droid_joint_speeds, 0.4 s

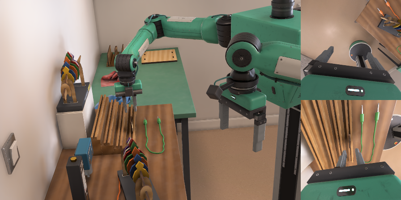R joints 81 71 -91 115 -97 82 -27, 498 -383 135, 0 1 -100, -94 34 0, 28. L joints 114 62 -96 107 -74 101 -135, 528 347 375, 0 -1 -100, -1 -100 1, 110. Torso joints 709. Camera 1054 951 852, -40 -81 -43, -88 47 -7

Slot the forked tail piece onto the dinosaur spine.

[-0.28, 0.11, -0.09, -0.11, -0.17, -0.33, 0.10, 0.74, 0.00, 0.00, 0.00, 0.00, 0.00, 0.00, 0.00, 0.00, 0.000]
